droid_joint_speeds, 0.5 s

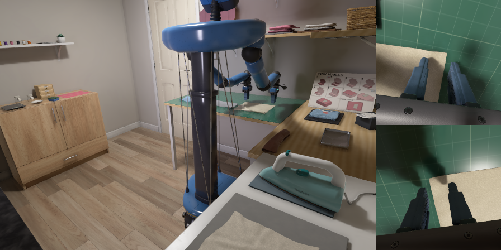R joints -6 43 56 0 -97 -87, 678 -155 841, 3 1 -100, -100 -5 -3, 32. L joints -13 42 59 -1 -99 -75, 661 88 841, 3 1 -100, 100 5 3, 32. Torso joints 623. Base. Camera -1204 -821 1380, 70 62 -36, 65 -76 -6

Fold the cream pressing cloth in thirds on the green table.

[0.00, 0.00, 0.00, 0.00, 0.00, 0.00, 0.66, 0.00, 0.00, 0.00, 0.00, 0.00, 0.00, 0.66, 0.000, 0.001, 0.000, 0.000]
